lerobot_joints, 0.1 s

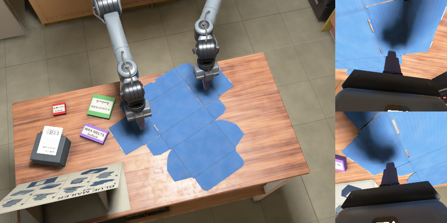R joints 8 0 -3 78 2 -70 2, 533 -234 61, 28 -1 -96, 1 100 0, 0. L joints 0 2 -35 89 24 -73 10, 431 70 62, 27 0 -96, 1 100 1, 0. Torso joints 786. Base. Camera 1029 -225 1343, -38 8 -92, 25 97 -2
{"right_j1.pos": 8.0, "right_j2.pos": 0.3, "right_j3.pos": -2.9, "right_j4.pos": 78.0, "right_j5.pos": 1.6, "right_j6.pos": -70.1, "right_j7.pos": 2.1, "right_grip.pos": 0, "left_j1.pos": 0.2, "left_j2.pos": 2.5, "left_j3.pos": -34.7, "left_j4.pos": 88.6, "left_j5.pos": 24.2, "left_j6.pos": -73.3, "left_j7.pos": 10.2, "left_grip.pos": 0, "t1.pos": 786.0, "forward.pos": 0.0, "left.pos": 0.0, "turn_left.pos": 0.0}

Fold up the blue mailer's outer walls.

{"right_j1.pos": 8.0, "right_j2.pos": 0.3, "right_j3.pos": -2.9, "right_j4.pos": 78.0, "right_j5.pos": 1.7, "right_j6.pos": -70.1, "right_j7.pos": 2.1, "right_grip.pos": 0, "left_j1.pos": 0.2, "left_j2.pos": 2.2, "left_j3.pos": -35.4, "left_j4.pos": 88.1, "left_j5.pos": 24.5, "left_j6.pos": -72.6, "left_j7.pos": 10.5, "left_grip.pos": 0, "t1.pos": 786.0, "forward.pos": 0.0, "left.pos": 0.1, "turn_left.pos": 0.0}
